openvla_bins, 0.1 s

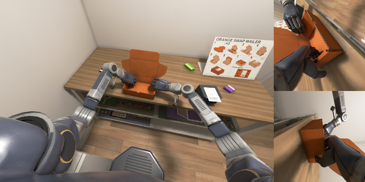R 139 -43 740, -21 -21 96, -96 -14 -24, 18, tips 15 32 123, 21 67 125, 4 62 125, -12 61 122, -27 63 109. L -68 -63 786, -9 18 98, -98 -18 -6, 61, tips 14 -9 125, 21 -86 125, 4 -84 125, -12 -85 122, -28 -87 109. Base. Head 12 53. Camera 615, 0 -60 -80

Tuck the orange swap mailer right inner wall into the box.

128 128 128 128 128 128 1 128 129 128 128 128 128 128 128 128 128 128 128 128 128 128 128 128 128 128 128 128 159 128 128 128 128 129 128 128 128 128 128 128 128 128 128 128 128 128 128 128 128
